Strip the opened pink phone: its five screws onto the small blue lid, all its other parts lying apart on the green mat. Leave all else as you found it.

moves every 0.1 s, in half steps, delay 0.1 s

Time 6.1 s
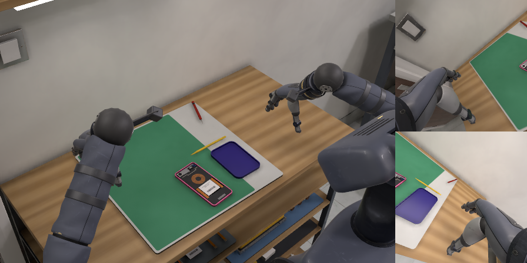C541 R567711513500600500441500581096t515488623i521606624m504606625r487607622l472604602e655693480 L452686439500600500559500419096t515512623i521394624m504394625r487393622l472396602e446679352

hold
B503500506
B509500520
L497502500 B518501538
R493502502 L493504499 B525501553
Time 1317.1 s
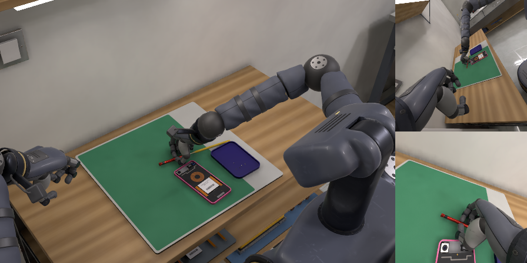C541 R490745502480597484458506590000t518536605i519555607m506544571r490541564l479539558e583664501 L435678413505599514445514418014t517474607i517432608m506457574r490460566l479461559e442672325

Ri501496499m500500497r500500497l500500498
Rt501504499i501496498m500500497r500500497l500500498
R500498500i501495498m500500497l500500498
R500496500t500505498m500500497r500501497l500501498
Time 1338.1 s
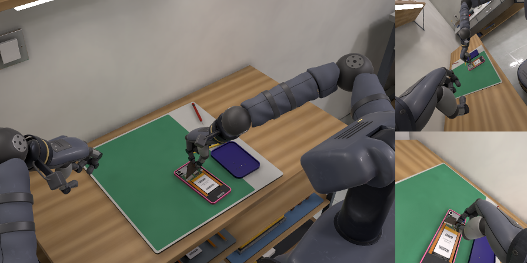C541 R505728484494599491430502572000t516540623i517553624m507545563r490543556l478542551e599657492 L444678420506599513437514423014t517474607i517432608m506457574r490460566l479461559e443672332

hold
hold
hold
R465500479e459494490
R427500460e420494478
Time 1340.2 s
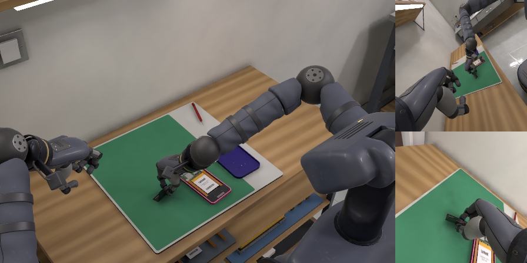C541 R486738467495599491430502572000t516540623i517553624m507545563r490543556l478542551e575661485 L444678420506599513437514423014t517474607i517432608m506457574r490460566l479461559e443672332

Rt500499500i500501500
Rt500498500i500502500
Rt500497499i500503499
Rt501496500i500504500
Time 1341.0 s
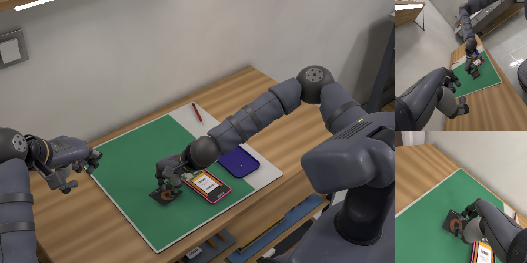C541 R486738467495599491430502572017t516525624i516569625m507544565r490542558l478540553e575661485 L444678420506599513437514423014t517474607i517432608m506457574r490460566l479461559e443672332

Rt500498501m500500506l500499503
Ri500499500m500500505r500500502l500500502
hold
Rt500501500r500500502l501500502
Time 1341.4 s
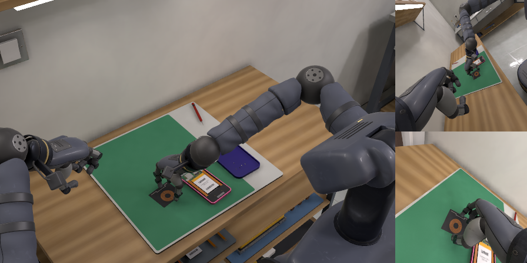C541 R486738467495599491430502572033t515514624i515579625m507544572r490541562l478540557e575661485 L444678420506599513437514423014t517474607i517432608m506457574r490460566l479461559e443672332

Rr500500502
Rr500500502
R501500498l500500501
R503500497r500499501
R507498495r500499501
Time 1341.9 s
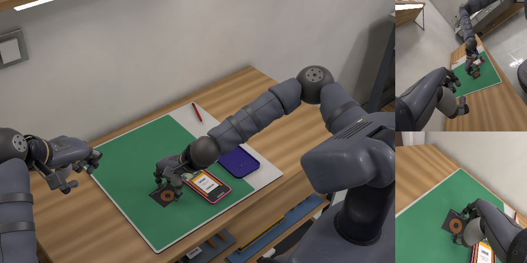C541 R486739467495599491430502572032t515515624i515579625m507544574r490541565l479539559e575661485 L444678420506599513437514423014t517474607i517432608m506457574r490460566l479461559e443672332

R507498495
R507500495
R506500492
R506498492
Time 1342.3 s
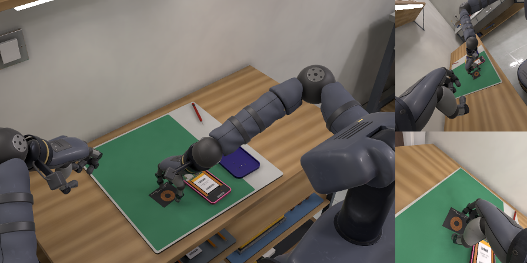C541 R487738465495599491430502572031t515515624i515579625m507544574r490540566l478539559e576661485 L444678420506599513437514423014t517474607i517432608m506457574r490460566l479461559e443672332

R505494494
R507492495
R507486495
R504482495
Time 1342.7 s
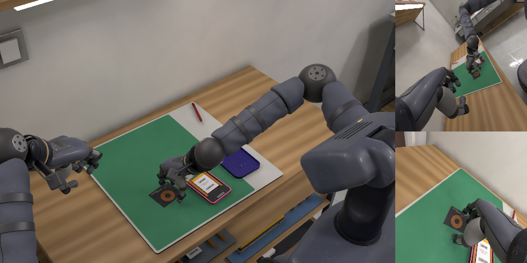C541 R488737464495599491430502572031t515515624i515579625m507544574r490540566l478539559e576660485 L444678420506599513437514423014t517474607i517432608m506457574r490460566l479461559e443672332

R503486497
hold
R500500500
hold
R506498502
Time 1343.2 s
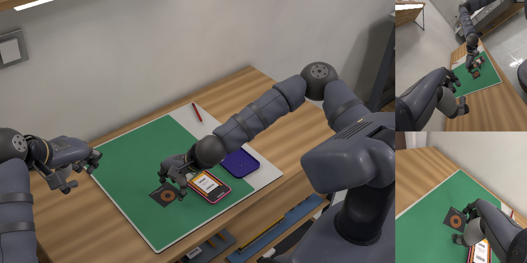C541 R489735464495599491430502572031t515515624i515579625m507544574r490540566l478539559e577659485 L444678420506599513437514423014t517474607i517432608m506457574r490460566l479461559e443672332

R533488520
R565478538502500501500e570478525
R581482546e585482526
R580492545502500501500e590490526
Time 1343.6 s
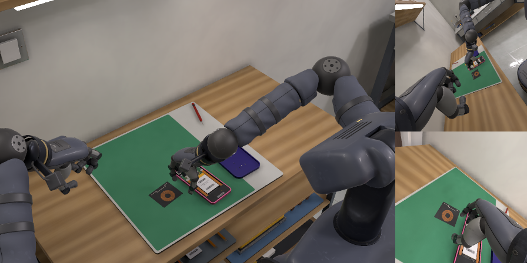C541 R498732469494599492430501572031t515515624i515579625m507544574r490540566l478539559e585657488 L444678420506599513437514423014t517474607i517432608m506457574r490460566l479461559e443672332

R566500539502500501500e576500518
R551504529502500501500e559502513
R532514518
R514520509
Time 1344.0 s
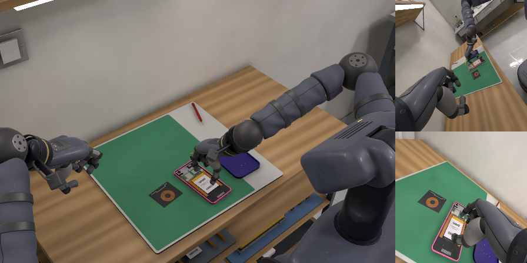C541 R511732477493599493431500572031t515515624i515579625m507544574r490540566l478539559e601656492 L444678420506599513437514423014t517474607i517432608m506457574r490460566l479461559e443672332

R505516504
hold
hold
hold
hold
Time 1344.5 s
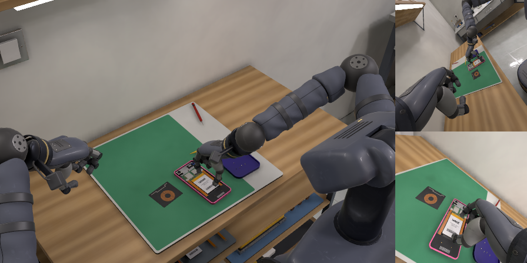C541 R512735478493599493430500572031t515515624i515579625m507544574r490540566l478539559e603658493 L444678420506599513437514423014t517474607i517432608m506457574r490460566l479461559e443672332

hold
R498506499
R498512499
R500514500
R502510501
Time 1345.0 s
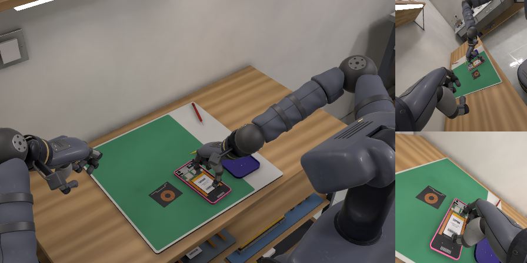C541 R512736477493600493430500572031t515515624i515579625m507544574r490540566l478539559e602659493 L444678420506599513437514423014t517474607i517432608m506457574r490460566l479461559e443672332

R500508500
hold
R500502500
R500502500
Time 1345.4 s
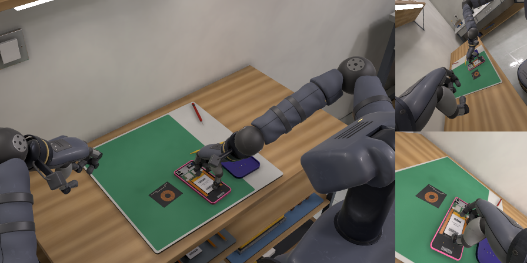C541 R512738477493600493430500572031t515515624i515579625m507544574r490540566l478539559e602660494 L444678420506599513437514423014t517474607i517432608m506457574r490460566l479461559e443672332

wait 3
Rt500505500i500495500
hold
Rt500501500i500500501
Rt500504500i500496500
Rt500509499i501491499m500500497r500500498l501500498
Rt500512498i501488498r500500497
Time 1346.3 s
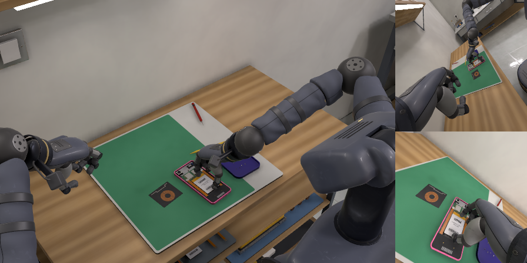C541 R512738477493600493430500572030t515516625i515578626m507544574r490540566l478539559e602660494 L444678420506599513437514423014t517474607i517432608m506457574r490460566l479461559e443672332

Rm500500497l501500497
Rm500500497r500500497
Rm500500497r500500497l500500498
Rm500500497r500500497l500500498
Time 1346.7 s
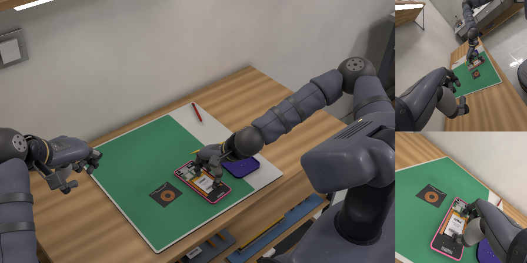C541 R512738477493600493430500572030t515516624i515578626m507544570r490540562l479540556e602660494 L444678420506599513437514423014t517474607i517432608m506457574r490460566l479461559e443672332

hold
Rm500500497r500500497l500501498
hold
Rm500500497l500501498
Rm500500497r500501498l500501498
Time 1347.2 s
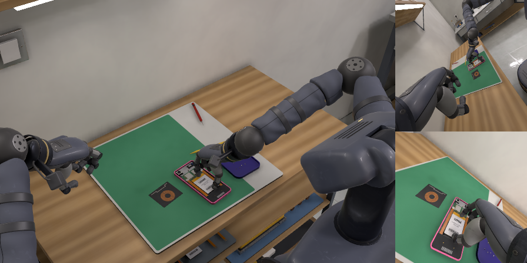C541 R512738477493600493430500572030t515516624i515578626m507544566r490540558l479541553e602660494 L444678420506599513437514423014t517474607i517432608m506457574r490460566l479461559e443672332

hold
hold
R502498501m500501499r499501499l500501499
R502496501
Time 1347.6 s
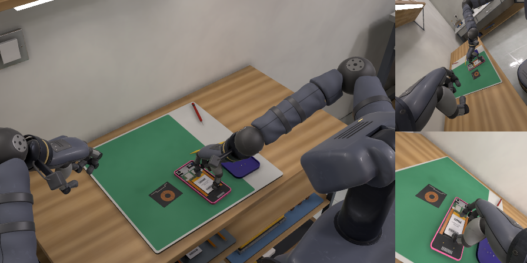C541 R512738477493600493430500572030t515516624i515578626m507544563r491541557l478541552e602660494 L444678420506599513437514423014t517474607i517432608m506457574r490460566l479461559e443672332

R500494500
R500494500r500502500
R500492500
R500490500
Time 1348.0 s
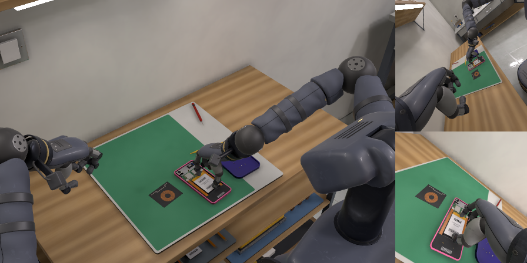C541 R512737478493600493430500572031t515516624i515578626m507545562r490542556l478542551e602660494 L444678420506599513437514423014t517474607i517432608m506457574r490460566l479461559e443672332

R500482500
R496476502
R479480506e485484493
R457488514e468490492
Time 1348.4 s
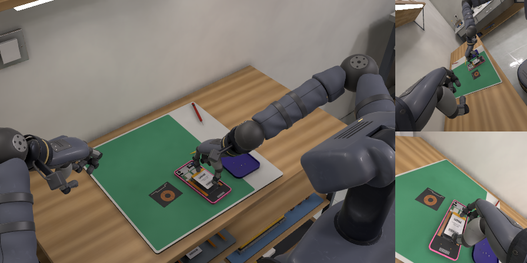C541 R511733478493599493431500572031t515516624i515578626m507545562r490543556l478542551e603658493 L444678420506599513437514423014t517474607i517432608m506457574r490460566l479461559e443672332

R435496522e451500490
R423500527e439508489
R416502529e436512486
R413502529e432516482
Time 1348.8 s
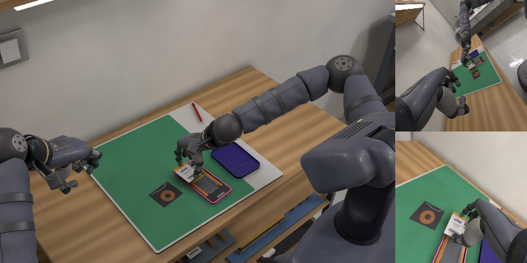C541 R497732483493600493430500572031t515516624i515578626m507545562r490543556l478542551e593657491 L444678420506599513437514423014t517474607i517432608m506457574r490460566l479461559e443672332

R415502528e434518479
R423500527
R438504521
R455510517
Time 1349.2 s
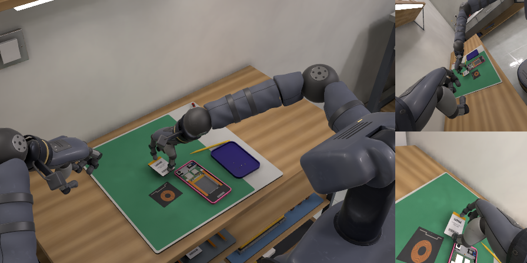C541 R479733489493600493430501572031t515516624i515578626m507545562r490543556l478542551e578661487 L444678420506599513437514423014t517474607i517432608m506457574r490460566l479461559e443672332

R475516511
R492520504
R497518500
R500514500
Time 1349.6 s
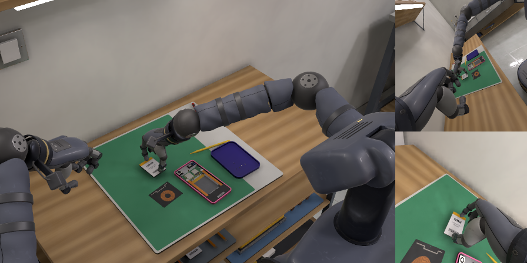C541 R474737491493600493430500572031t515516624i515578626m507545562r490543556l478542551e573666485 L444678420506599513437514423014t517474607i517432608m506457574r490460566l479461559e443672332

R500510500
R503508500
hold
hold
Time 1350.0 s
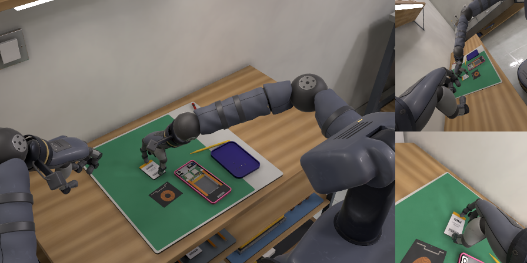C541 R474739491493600493430500572031t515516624i515578626m507545562r490543556l478542551e572667485 L444678420506599513437514423014t517474607i517432608m506457574r490460566l479461559e443672332

R500500500
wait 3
Rt501509499i501492499m500500503r500499502l500499501
Rt500503500i500498500m500499506r500496504l501498505
Rt500499500i500502500m500499510r500498508
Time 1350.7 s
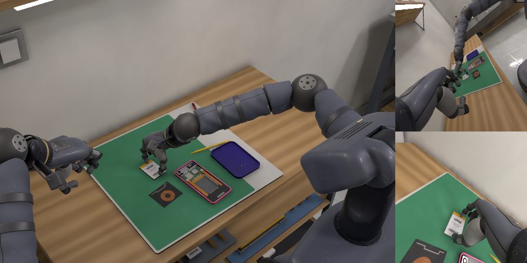C541 R474739491493600493430500572031t515516624i515578626m507545563r490543557l478542551e572667485 L444678420506599513437514423014t517474607i517432608m506457574r490460566l479461559e443672332

Rt500498500m499499509r500499507l500499504
Ri500502500
Rr500500502l500500502
Rm500500501r500500501
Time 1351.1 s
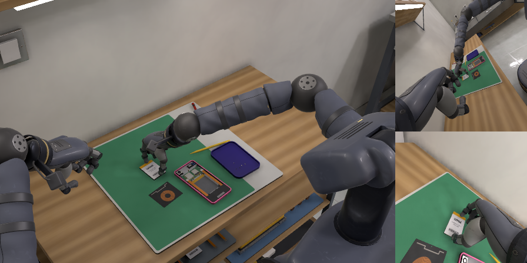C541 R474739491493600493430500572032t515514624i515579626m506543574r490540565l478540556e572667485 L444678420506599513437514423014t517474607i517432608m506457574r490460566l479461559e443672332

Rr500500501
Rl500500501
hold
R500498500
Rl501499501
R500494500
R500490500
R500484500
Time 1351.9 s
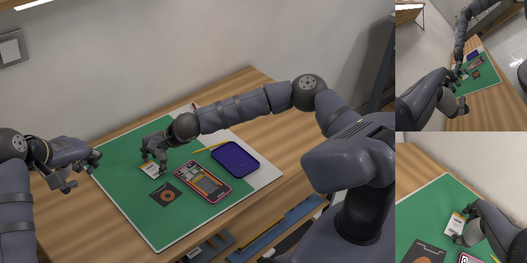C541 R474738491493600493430500572033t515514624i515580626m506543575r490540566l479539559e572667485 L444678420506599513437514423014t517474607i517432608m506457574r490460566l479461559e443672332

R500482500
hold
hold
R500500500
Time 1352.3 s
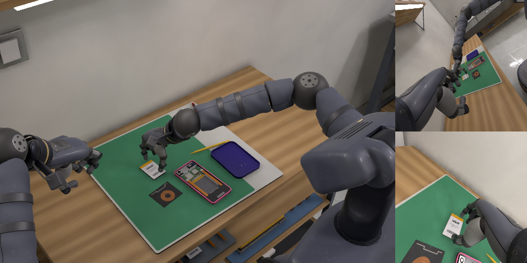C541 R474735491493600493430500572033t515514624i515580626m506543575r490540566l479539559e573666485 L444678420506599513437514423014t517474607i517432608m506457574r490460566l479461559e443672332

Re500492497
hold
hold
R537486481t500504500i500495500
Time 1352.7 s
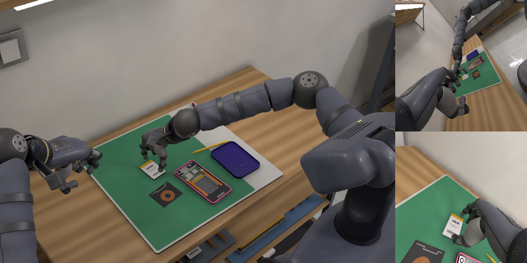C541 R474735491493600493430500572033t515514624i515580626m506543575r490540566l479539559e573665484 L444678420506599513437514423014t517474607i517432608m506457574r490460566l479461559e443672332

R575474463501500498500t500512500i500488500
R591476456t500512500i500487500
R592488452501500498500t500511500i500487500e566466518
R592498452t500509500i500493500e559470513
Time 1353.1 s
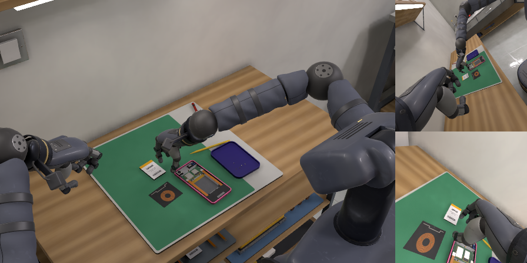C541 R487732484493600494430499572019t515523625i515570626m506543574r490540566l479539559e583659488 L444678420506599513437514423014t517474607i517432608m506457574r490460566l479461559e443672332

R591502453501500496500t500503500i500495500e558478512
R591502453t500504500e555484509
R588500453t501503499i501494498m500500499
R576498462501500498500t500502500i500500499m500501500
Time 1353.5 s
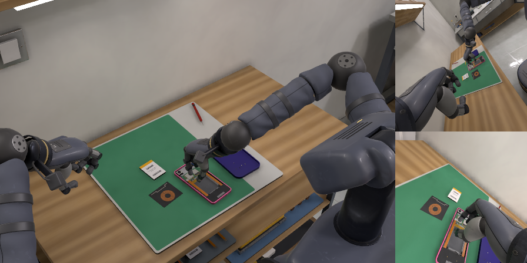C541 R506731474494600495430500572008t515530625i515562626m506543574r490540566l479539559e595654491 L444678420506599513437514423014t517474607i517432608m506457574r490460566l479461559e443672332

R560502469i500501500
R537512481500500497500
R518522491
R505516497m500499500
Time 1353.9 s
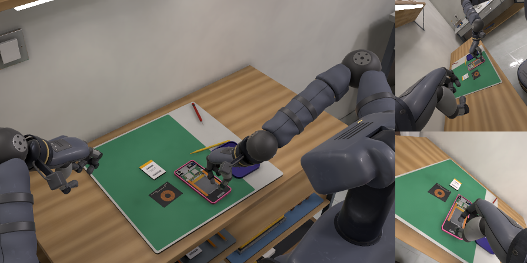C541 R519732467495600496431499572006t515532625i516562625m506544574r490540566l479539559e603654492 L444678420506599513437514423014t517474607i517432608m506457574r490460566l479461559e443672332

R501506498
hold
hold
hold
R500506503500498500500
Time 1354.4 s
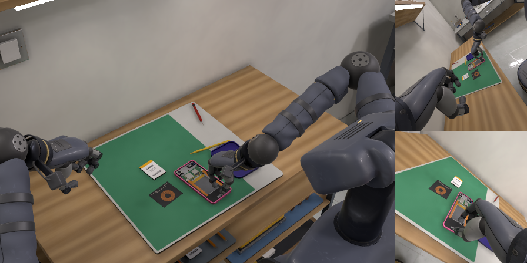C541 R520734467496600495431500572006t515532625i516562626m506543575r490540566l479539559e603655492 L444678420506599513437514423014t517474607i517432608m506457574r490460566l479461559e443672332

R500514503e496500499
R502514501e493504499
R500508500
R500506500
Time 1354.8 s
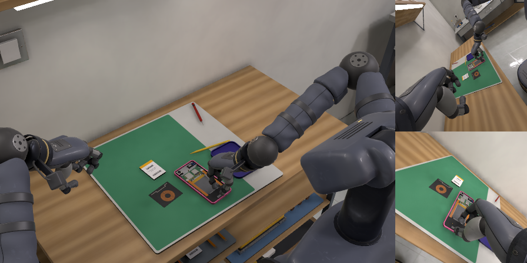C541 R520736467496600495430500571006t515532625i516562626m506543575r490540566l479539559e602656492 L444678420506599513437514423014t517474607i517432608m506457574r490460566l479461559e443672332

R500506500
hold
hold
R501502498
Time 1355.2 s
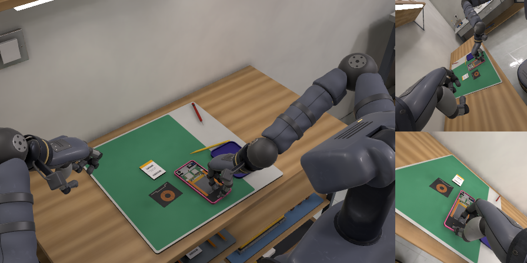C541 R520738467496600495430500571006t515532625i516562626m506543575r490540566l479539559e602657493 L444678420506599513437514423014t517474607i517432608m506457574r490460566l479461559e443672332

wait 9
R500502500
hold
hold
hold
hold
Rt500506500i500495500
hold
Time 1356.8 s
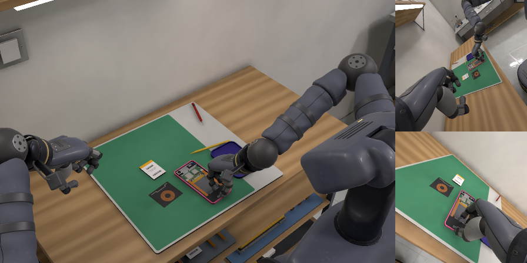C541 R520738467496600495430500571006t515532625i516562626m506543575r490540566l479539559e602657493 L444678420506599513437514423014t517474607i517432608m506457574r490460566l479461559e443672332

Ri500494500
Rt500506500i500499500
Rt500505498i501495498m500500499
Rt501508497i502491497m500500497r500500497l500500498
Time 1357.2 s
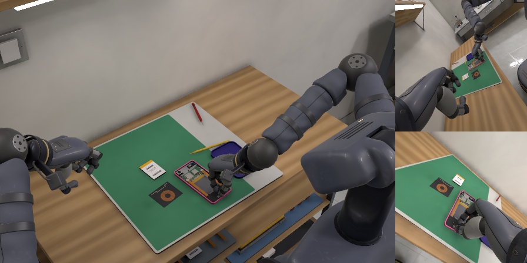C541 R520738467496600495430500571000t515537625i516556626m506543574r490540566l479539559e602657493 L444678420506599513437514423014t517474607i517432608m506457574r490460566l479461559e443672332

Rt500507498
Rm500500497r500500497l501500497
Rm500500497r500500497
Rt500505498m500500497r500500497l501501498
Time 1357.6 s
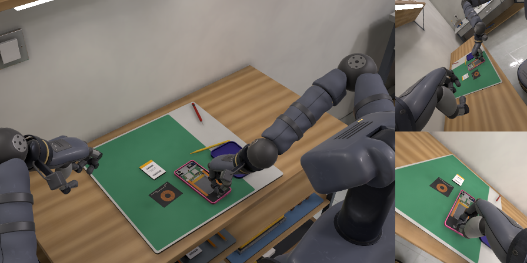C541 R520738467496600495430500571000t515541624i517552625m506543571r490540563l479539557e602657493 L444678420506599513437514423014t517474607i517432608m506457574r490460566l479461559e443672332

Rm500500497r500500497l500500498
Rm500500497r500500497l500500498
Rm500500497r500501498l500500498
Rr500501498
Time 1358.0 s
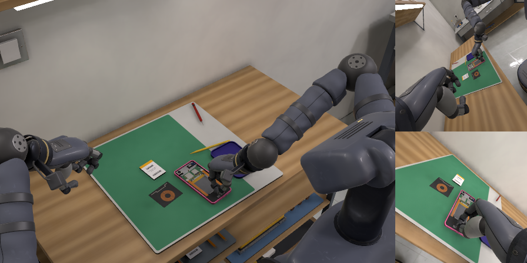C541 R520738467496600495430500571000t515541624i517552625m506543567r490540560l479539554e602657493 L444678420506599513437514423014t517474607i517432608m506457574r490460566l479461559e443672332

Rm500501498l500501499
Rr499501499
Rl500501499
Rr500501499
Rr500501499
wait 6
R500498500t500504499i500496499r500500501l500500501
R500496500t500498500i499501500m500500502r500500503
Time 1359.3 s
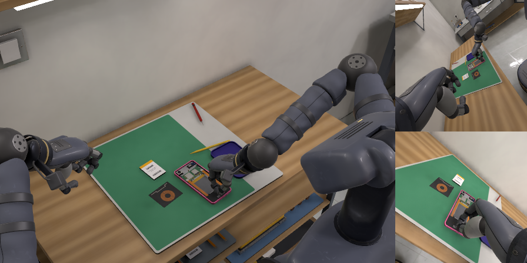C541 R520738467496600495430500571000t515541624i517552625m506544565r490542557l478541552e602657493 L444678420506599513437514423014t517474607i517432608m506457574r490460566l479461559e443672332

R499494502500500497500t500493501i499507501m500499507r500499504l501499505
R497492503497500495500t500491501i499509501m500499505r500498507l500499504
Rm500500503
Rt500496500i499504500m500500502r500499504l500500502
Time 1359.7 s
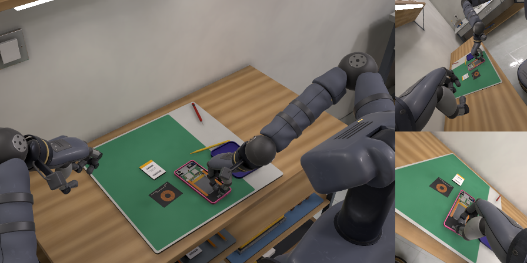C541 R520737467498600494430503571002t515534625i516559626m506544570r490540563l478540556e602656492 L444678420506599513437514423014t517474607i517432608m506457574r490460566l479461559e443672332

Rm500500502r500500502
Rm500500502l500500502
Rm500500502
Rm500500502l500500501
hold
Rl501499501
hold
R500502500
R500504500
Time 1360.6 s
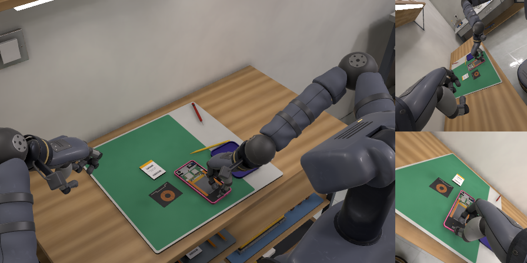C541 R520737468498600494430503571006t515532624i515562626m506544574r490540566l479539560e602656492 L444678420506599513437514423014t517474607i517432608m506457574r490460566l479461559e443672332

R500506500
hold
R500504500
hold
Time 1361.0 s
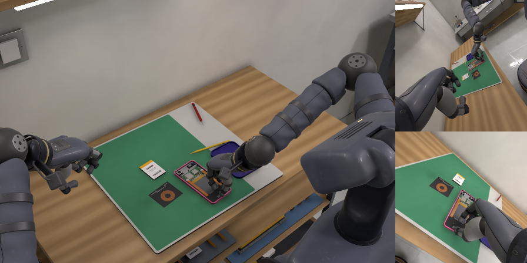C541 R520738468498600494430503571006t515532624i515562626m506544574r490540566l479539560e602657493 L444678420506599513437514423014t517474607i517432608m506457574r490460566l479461559e443672332

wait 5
R500502500
hold
hold
Rt500505500i501495500
hold
Rt500505500i501494500
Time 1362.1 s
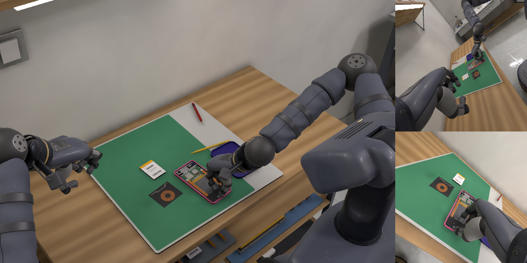C541 R520738468498600494430503571005t515532624i516561626m506544574r490540566l479539560e601657493 L444678420506599513437514423014t517474607i517432608m506457574r490460566l479461559e443672332

Rt500501500i500497500
R502502501t500504498i500495498m500500499r500500499l500500499
Rt500508497i501492497m500500497r500500497l500500497
Rl501500497
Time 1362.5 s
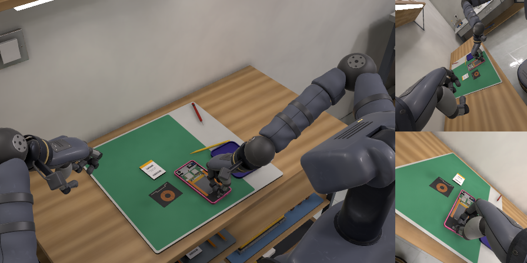C541 R520738468498600494430503571000t515536624i516556626m506544574r490540566l479539560e601657493 L444678420506599513437514423014t517474607i517432608m506457574r490460566l479461559e443672332

Rt500505499m500500497r500500497
Rm500500497r500500497l501501498
Rm500500497l500500498
Rt500500501i500504501m500500504r500500504l500500503
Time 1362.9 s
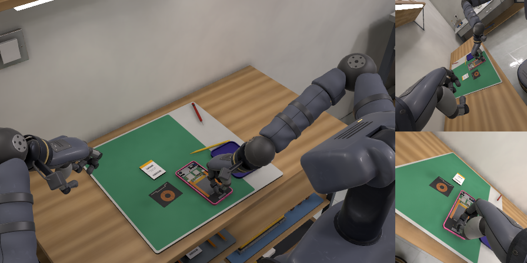C541 R520738468498600494430503571000t515541623i517553624m506544570r490540562l479540556e602657493 L444678420506599513437514423014t517474607i517432608m506457574r490460566l479461559e443672332

hold
Rt500501501l500500504
Rt500502501
Rt500501500i500497499r500501499
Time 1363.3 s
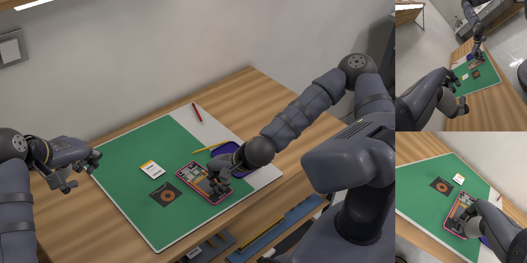C541 R520738468498600494430503571000t515542624i517557625m506544574r490540566l479539559e602657493 L444678420506599513437514423014t517474607i517432608m506457574r490460566l479461559e443672332

Rt501505498i501492498m500500497r500500497l500500497
Ri501492498
R500498500m500500497r500500497l501500497
R500496500t500501499i500497499m500500497r500500497l501501498
